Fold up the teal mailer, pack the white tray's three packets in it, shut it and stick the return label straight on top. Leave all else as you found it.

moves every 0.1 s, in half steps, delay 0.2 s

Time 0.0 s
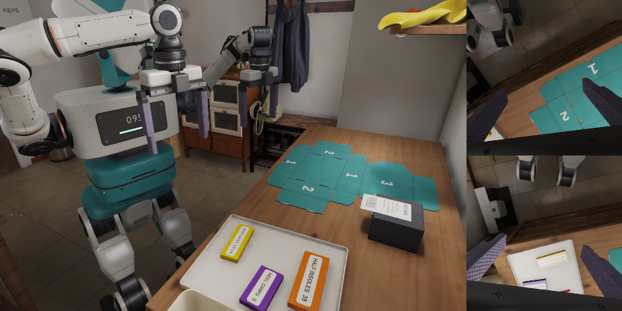C526 R464566402500600500577500564128e394512376 L518579474500600500576500564128e501525546

hold
R500494500 L500494500
R500480500e500482500 L500480500e500482500
R500464500e500464500 L500464500e500464500
R500456500e500456500 L500456500e500456500
R500458500e500458500 L500458500e500458500
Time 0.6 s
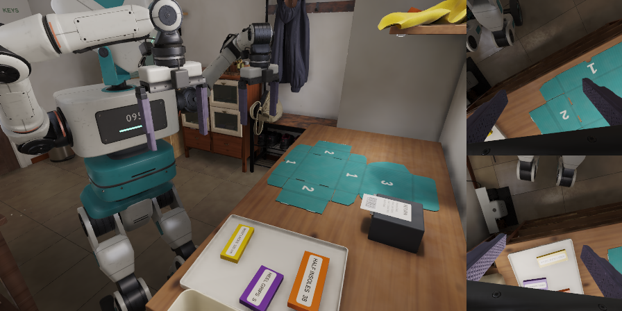C526 R464562402500600500577500564128e394508376 L518574474500600500576500564128e500521546

R500468500e500462497 L500468500e501464502
R500484500e500478497 L500484500e501480502
hold
hold
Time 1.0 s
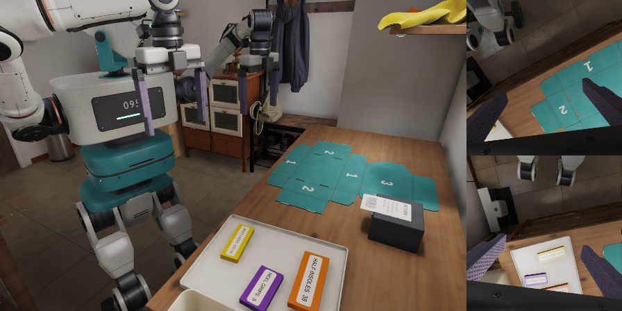C526 R464555402500600500577500564128e394500376 L518567474501600500576500564128e501513546

hold
hold
hold
B500500503
B500500508
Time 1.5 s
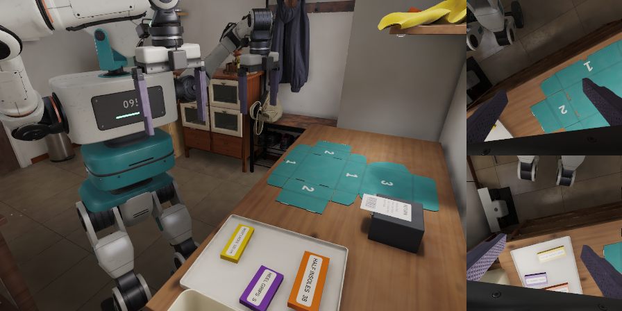C526 R464555402500600500577500564128e394500376 L518567474500600500576500564128e501514546

B500500514
B500500521
R501500502 B500500528
L500500503 B500500534
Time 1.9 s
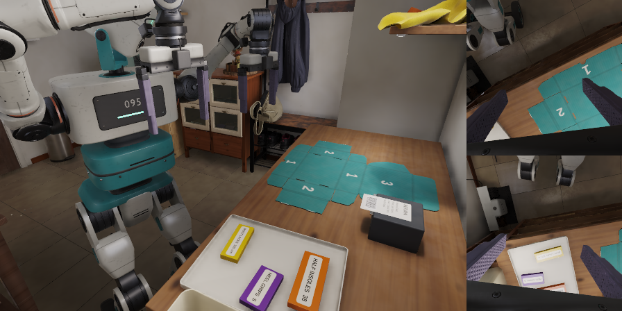C526 R467555405500600500573500568128e398500376 L518567480500600500573500568128e497514550

B500500540
B500500546
B500500551
B500500556
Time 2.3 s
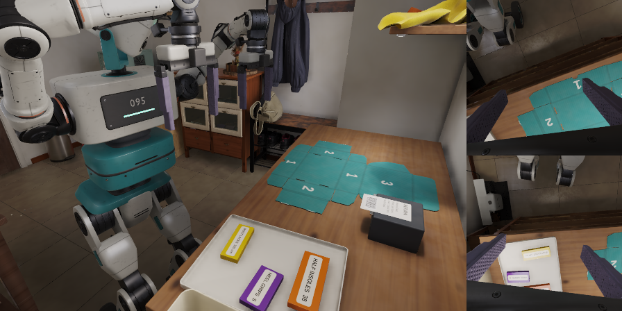C526 R474555413500600500565500576128e410500377 L516567493500600500565500576128e487514562

B500500561
R501500502 B500500566
B500500569
B500500573
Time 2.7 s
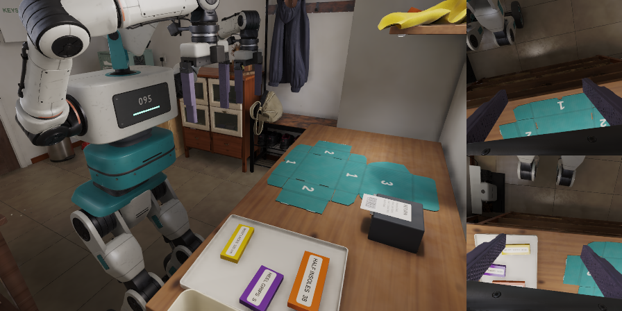C526 R484555428500600500550500587128e427500380 L510567514500600500550500587128e468514576

L498500501 B500500576
B500500578
B500500580
B500500582
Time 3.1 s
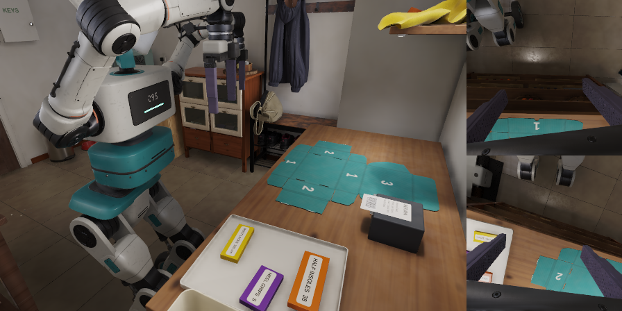C526 R491555448500600500529500596128e447500389 L496567539500600500528500596128e442514589

B500500583
B500500583
B500500583
B500500582
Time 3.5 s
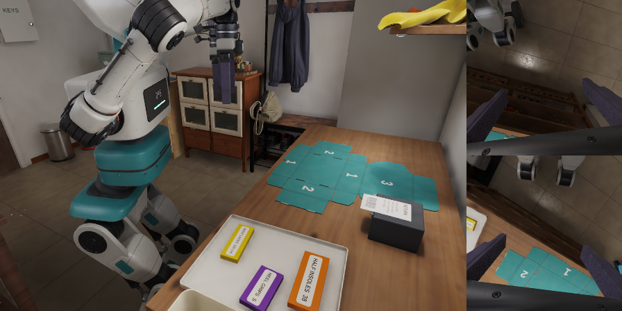C526 R493555475500600500500500600128e466500403 L473567563500600500500500600128e410514596

B500500581
B500500580
B500500578
B500500575
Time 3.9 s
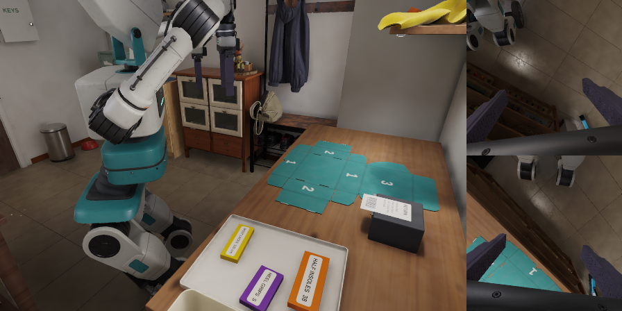C526 R490555495500600500478500598128e480500422 L450567577500600500478500598128e378514594

B500500571
B500500568
B500500564
B500500559
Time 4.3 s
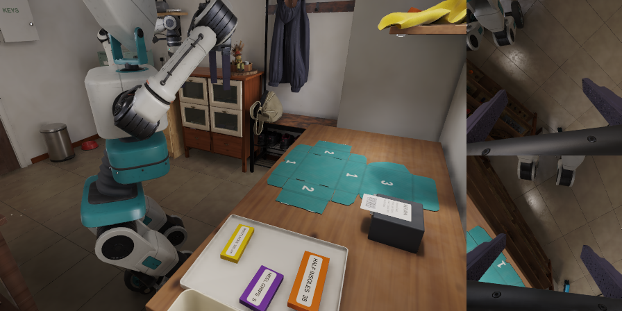C526 R481555516500600500455500589128e489500441 L423567586500600500455500589128e351514586

B500500554
B500500549
L501500502 B500500544
B500500538
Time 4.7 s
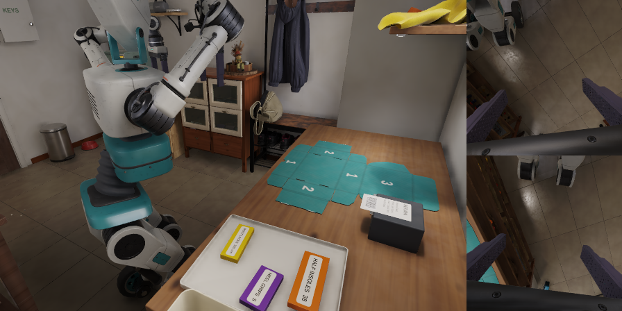C526 R473555528500600500443500582128e493500456 L406567588500600500442500582128e332514576

R502500499 B500500532
L502500499 B500500526
B500500519
B500500512
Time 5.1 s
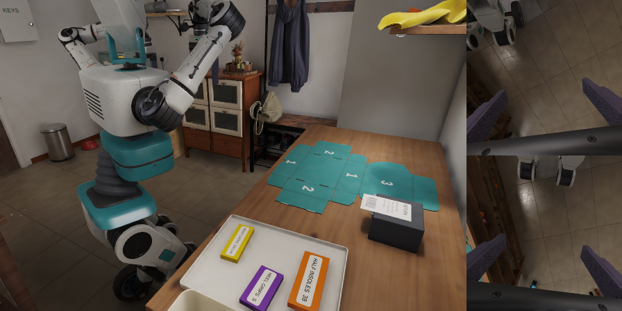C526 R467555535500600500434500576128e494500466 L394567588500600500434500575128e322514569

R502500499 B500500506
B504500501
B513500499
B525500499
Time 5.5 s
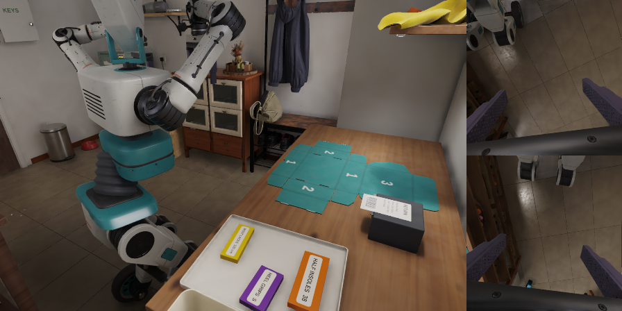C526 R467555536500600500433500574128e494500468 L392567588500600501433500574128e320514567

R502502503 B536500500
B546500500
L503500500 B553500500
B559500499
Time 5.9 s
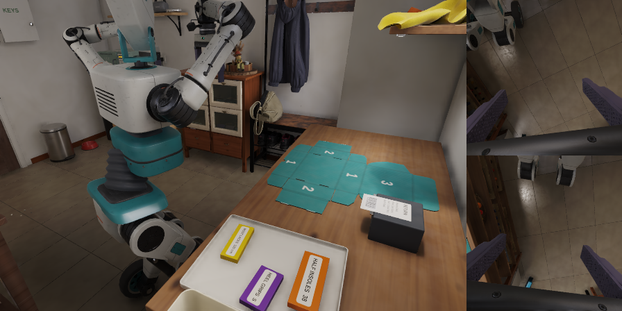C526 R477555546500600500433500574128e505500478 L402567597500600501433500574128e331514577

L501500502 B563500499
B564500499
B563500499
B561500499
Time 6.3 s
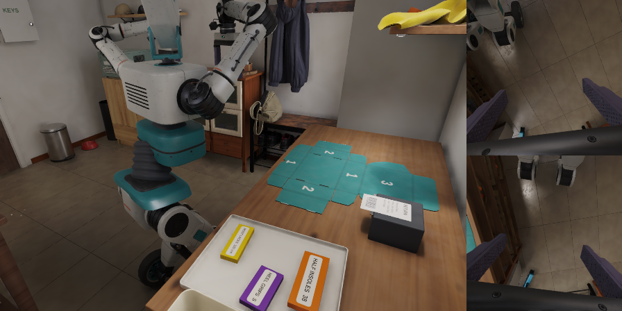C526 R498555564500600500433500574128e525500496 L423567616500600500433500574128e352514596

B556500499
B548500499
B539500500
B530500500
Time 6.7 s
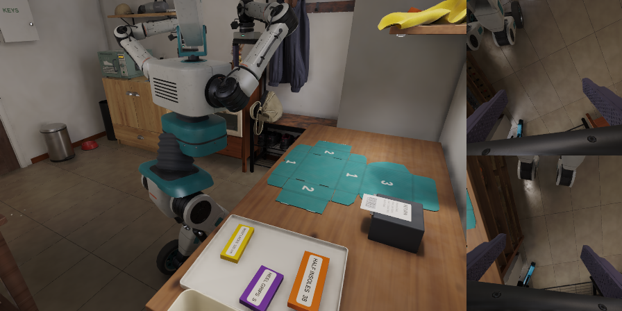C526 R517555581500600500433500575128e544500512 L442567633500600500433500574128e371514613

B519500500
hold
B500500495
B499500488
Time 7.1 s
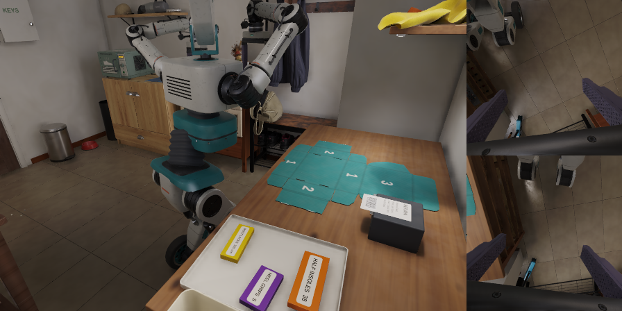C526 R524555587500600500433500574128e551500518 L449567639500600500433500574128e378514619

B500500479
B500500470
R502500499 L502500499 B500500462
L502500499 B501500455
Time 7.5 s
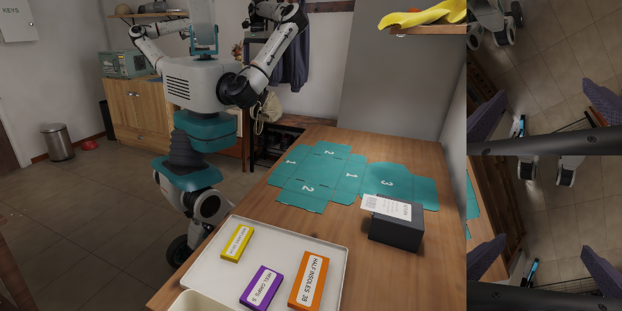C526 R527555583500600500438500578128e550500512 L456567639500600500438500578128e383514623

B501500448
B500500441
B500500435
B500500431
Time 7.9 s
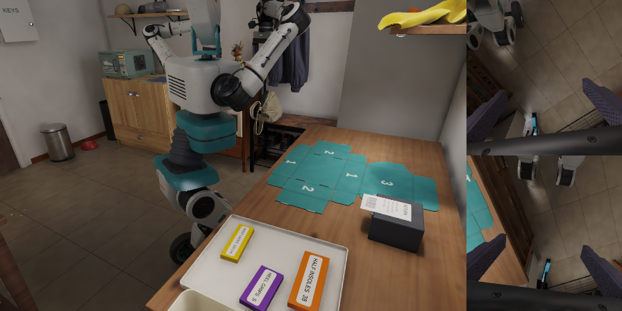C526 R537555569500600500453500588128e548500498 L478567637500600500453500588128e401513633

R502500499 L503500500 B500500427
B500500423
B500500421
B500500420
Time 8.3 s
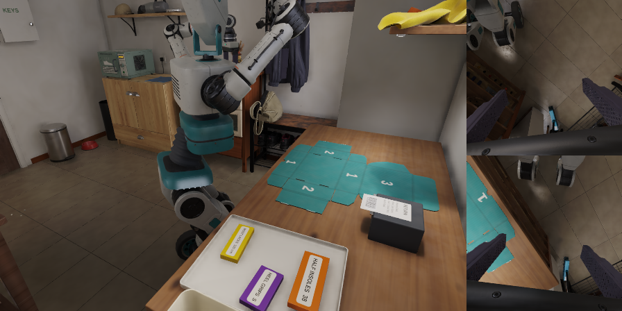C526 R545555552500600500472500596128e541500478 L500567631500600500472500596128e427513643

B500500420
B500500420
B500500421
B500500424
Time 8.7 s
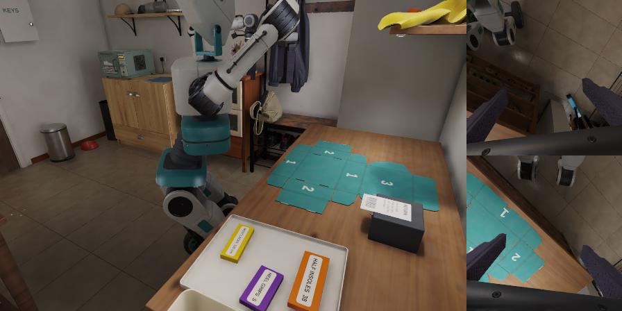C526 R550555529500600500496500600128e527500458 L526567617500600500496500600128e458513647

B500500428
B500500432
B500500437
B500500443
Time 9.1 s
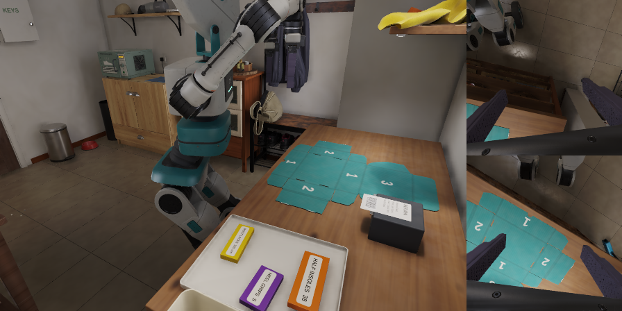C526 R549555508500600500519500598128e512500444 L546567599500600500518500598128e487513643

L498500501 B500500449
B500500457
B500500465
R500500503 B500500472
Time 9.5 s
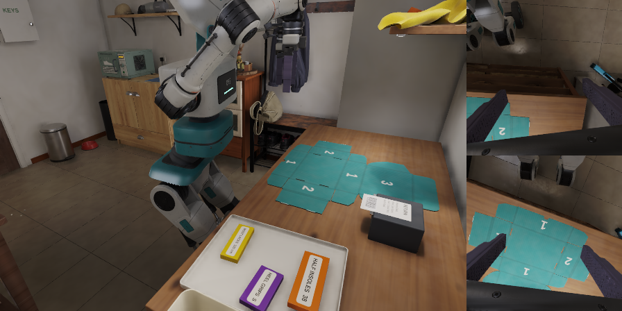C526 R546555493500600500534500594128e499500436 L557567584500600500534500594128e506513637

B500500480
B500500490
L500500503
R501500502
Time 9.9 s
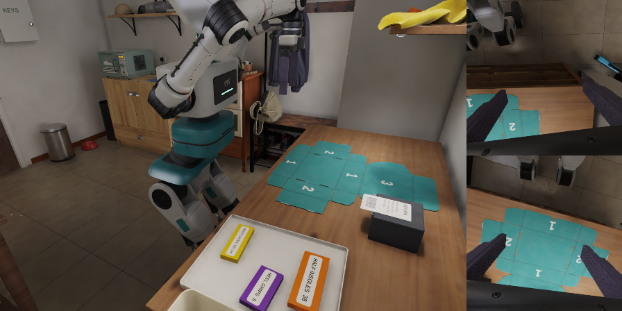C526 R544555488500600500540500592128e493500434 L561567577500600500540500592128e513513634

hold
hold
hold
R497512500525524509500 L503506488490480500500
R496524501550548519500 L507512474478458502500
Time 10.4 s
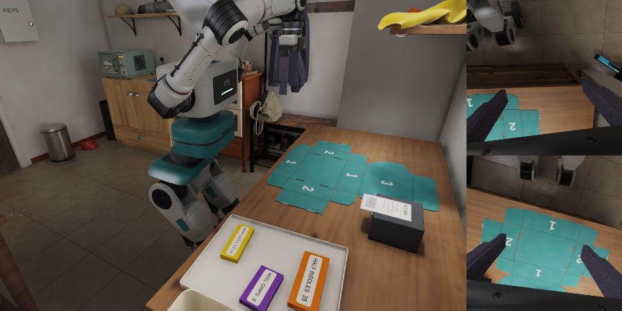C526 R544555488500600500540500592128e494500435 L561567578500600500540500592128e513514634

R497524500558558525500 L510514467472454504500
R497518500556560530500e478556410 L511512469470460503500
R498514501554562534500e470558417 L512510470470470503500
R503514498554562539500e467562422 L514510469467480503500
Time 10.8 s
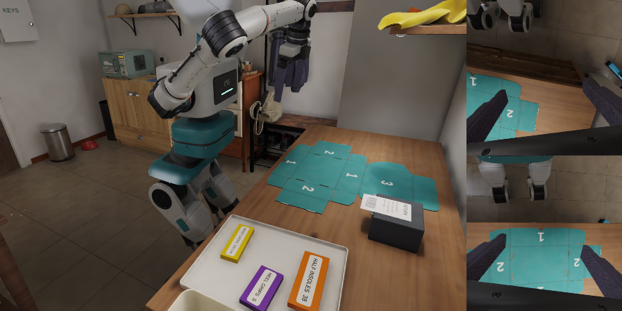C526 R544560489491591541575479563128e491511416 L563570572501598481509519598128e512520638

R508514494553564545500 L514508466463494501500
R511514491551564549500 L514508466460504498500
R511514489549564553500 L514508463459516494500
R513514487549564559500e448556450 L513508459459524489500
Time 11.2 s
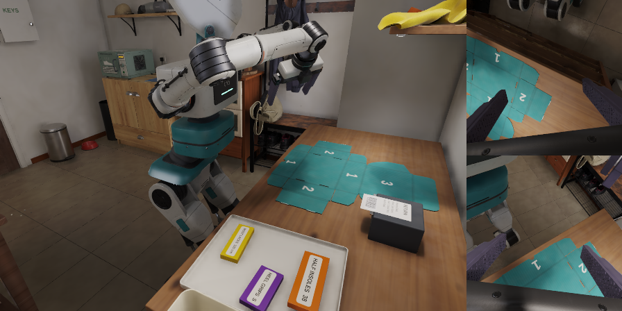C526 R545562488494568573598489519128e483526399 L565572565502591458502542591128e511534644

R516514485548562561500e447550458 L515508458458530482500
R518516484549562566500e446548464 L514506456459534477500
R519516485548560571500e445542469 L514506453458536472500
R520514484548558574500e447538475 L516508452458536469500
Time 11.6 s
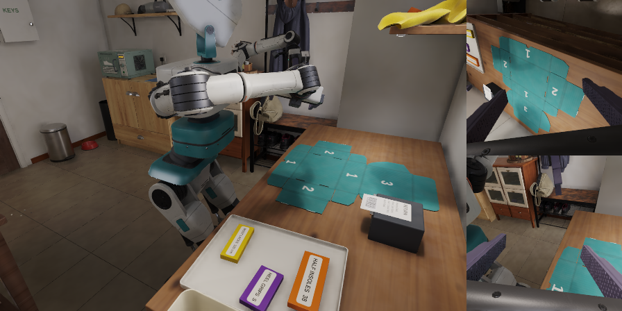C526 R549566484515533593586543471128e471537390 L569573555498570428527569567128e509540646

R520512484549554576500e452530481 L518514455464532467500
R520510484551552574500e456520486 L518518455471528469500
R522508486552552576500 L517518454475522474500
R520508487551548577500 L516514452478518482500
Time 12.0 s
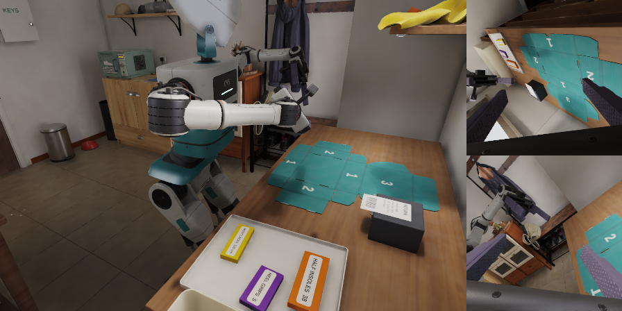C526 R553569481541514590532591472128e460544385 L573576545492548413557574536128e516547645

R516506488551546574500 L511508453482512494500
R516504488551546574500 L511506453487506506500
R513506490550544573500 L512510460497500515500
R510508490547542570500 L515516468506496523500
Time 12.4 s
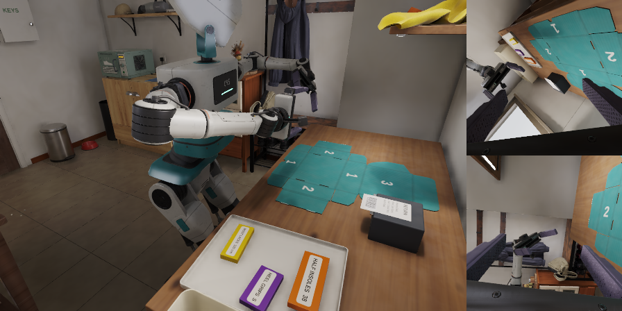C526 R556570478562511577477597504128e454546384 L575578535486537408565573520128e526553641

R504514489545542567500 L517520474515490529500
R503518488543544565500 L518522481522486534500
R504522479538546562500 L517524486527482537500
R503526472534548560500 L518526491530478538500
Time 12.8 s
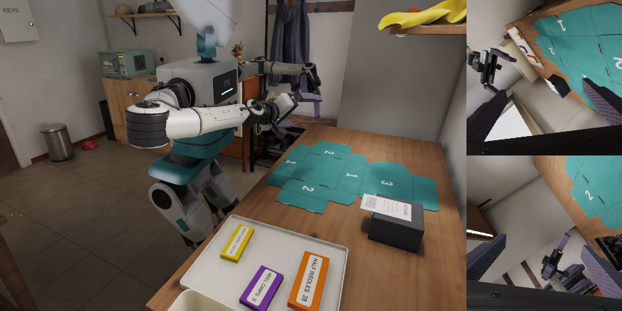C526 R558572476576524560441564549128e453550383 L579582528483540410549583527128e534558637

R498532466530550558500 L518528496536476536500
R492536461526550556500 L515530503538476532500
R485540461522550554500 L512532506540476525500
R476546460518552552500 L507534509540480519500
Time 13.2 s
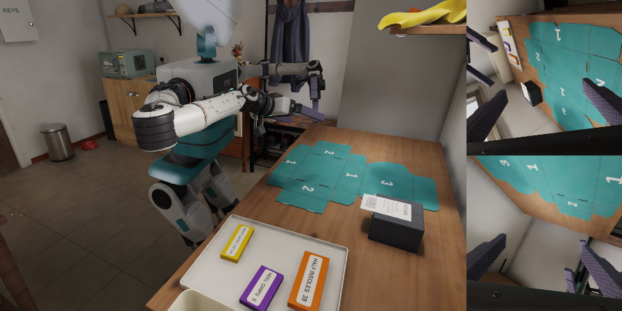C526 R557580469578550537450515585128e458548384 L583589527484558420515581556128e540560632

R471550454512552551500e533466512 L503534510542490508500
R469550448509552554500e533464512 L500536513543498499500
R462548448508552555500 L495534517544510491500
R459544454505546552500 L494530518542518485500
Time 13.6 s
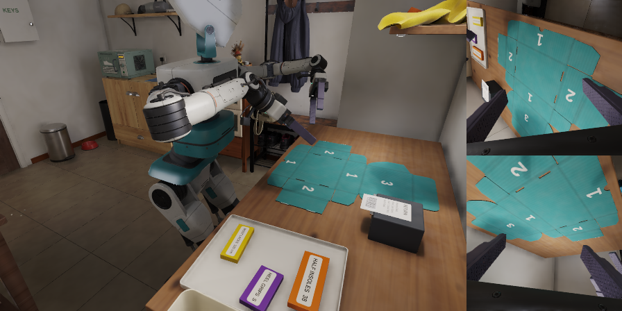C526 R551590459563576516486491599128e465542387 L584597529485580441504560580128e548560625

R473528473502528532500 L494518512526512487500
R491510492
L500500503
R500500500500500500500
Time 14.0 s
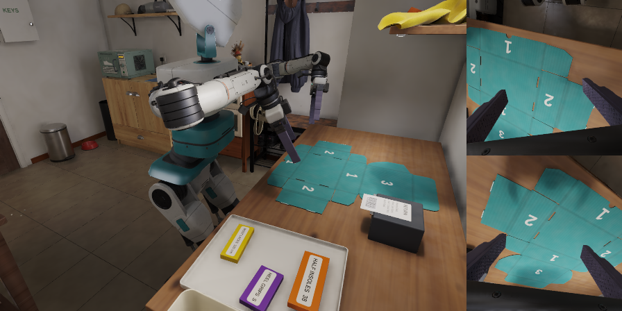C526 R546596452545589506511488599128e470539389 L583601532488591459515542590128e552559620

R499504498500502503470 L500504500503502500470
R487526493500508513500 L499522506511512494500
R473548488500514523460 L500540513518520491460e512498486
R467558488501518527460 L500550516521524488460
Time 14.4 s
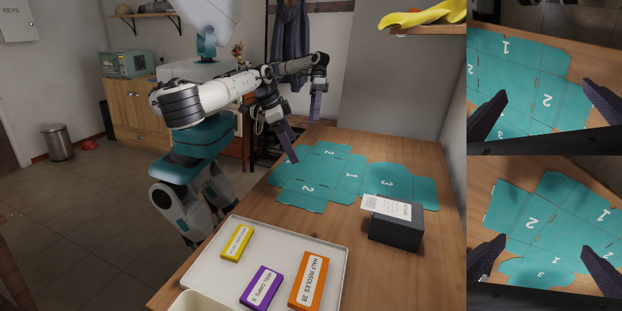C526 R545597452543590505513488598128e471540389 L583601532488591461516540590128e553560619

R466558489502518529460 L501548517523526487460
R466560489502518529460 L501550517524526486460
R467558488499518528460 L500550516524524486460
R466558489499518528469 L500548516523524487460
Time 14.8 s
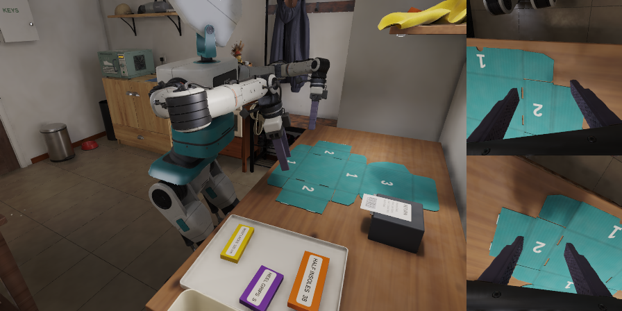C526 R538610450524597502528492596049e475543390 L583612536491597479536523590088e556560615

R466556489501518527480e519518508 L501548517521524488460
R475562491500514520500e512520503 L501556512515518490460
R488564497500508510500e515526506 L501560504511510494462
R501542512501502504500e520518510 L493540491
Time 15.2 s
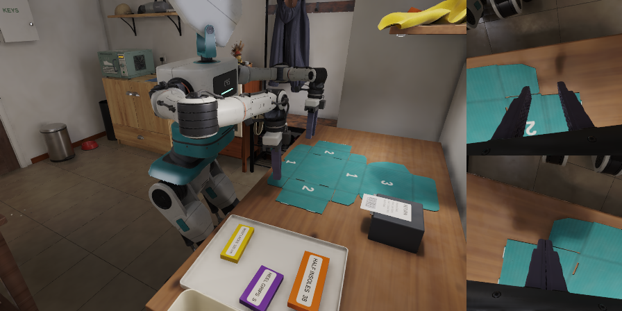C526 R531623447503600500542499591000e479547391 L583623539498600497554504584028e558563611

R510514520 L490514480
R510502515 L492502486
R506500508502500496500 L495500491496500498500
R506494508504500482500 L495492491482500494500
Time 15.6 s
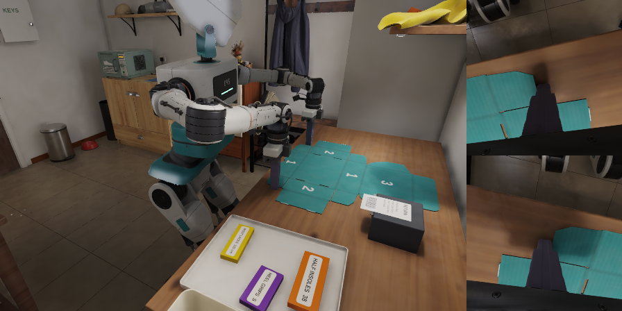C526 R531630449499600499544501590000e483550393 L582630538500600501555499583000e560565609

R507484509507500467500 L495484491467500490500
R508474514514502456500 L490476487455498492500
R510470515523504454500 L488472481450496498500
R512466521535510460500 L484468477449490512500
